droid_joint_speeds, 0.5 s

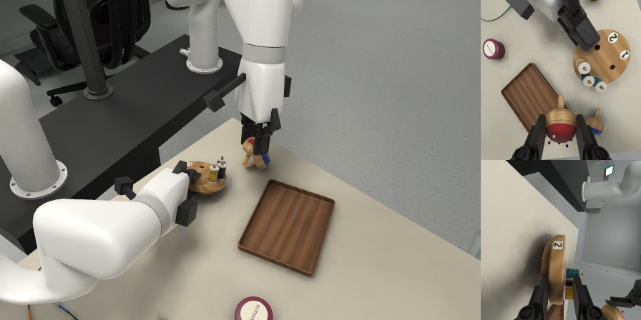R joints 86 -98 -95 132 -39 67 -166, 433 -226 66, -19 88 -44, -9 43 90, 31. L joints 25 22 21 98 -2 45 -76, 512 -112 151, 14 -27 -95, -85 46 -25, 39. Camera 759 -596 626, -35 62 -70, 84 54 5

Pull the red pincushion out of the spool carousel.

[0.02, 0.09, -0.01, 0.00, -0.10, -0.01, 0.02, 0.61, -0.20, 0.49, 0.08, -0.61, 0.33, 0.27, -0.17, 0.67]
